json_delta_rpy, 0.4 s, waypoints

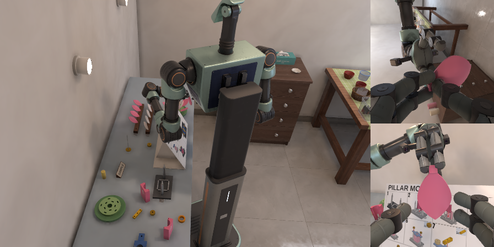R 344 -38 1114, 7 99 -10, 99 -7 -9, 51, tips 0 -34 145, 12 34 146, -12 34 146. L 355 25 1151, -10 -95 -31, 12 30 -95, 0, tips 0 7 145, 12 -5 146, -12 -6 147. Base. Camera -999 718 2192, 69 -35 -64, -42 -91 5

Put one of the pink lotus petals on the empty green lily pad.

{"right": {"position": {"x": 5.0, "y": 31.0, "z": -2.0}, "rotation": {"roll": 0.4, "pitch": 1.1, "yaw": 1.5}, "grip": 0.41, "thumb": {"thumb_x": 0.0, "thumb_y": -0.2, "thumb_z": 0.0}, "index": {"index_x": 0.0, "index_y": 0.4, "index_z": 0.1}, "middle": {"middle_x": 0.0, "middle_y": 0.4, "middle_z": 0.1}}, "left": {"position": {"x": 0.2, "y": 0.3, "z": 0.0}, "thumb": {"thumb_x": 0.0, "thumb_y": -6.3, "thumb_z": -2.9}, "index": {"index_x": 0.0, "index_y": 3.2, "index_z": -1.1}, "middle": {"middle_x": 0.0, "middle_y": 6.3, "middle_z": -2.2}}, "base": {"forward": 0.0, "left": 0.1, "turn_left": 0.0}}
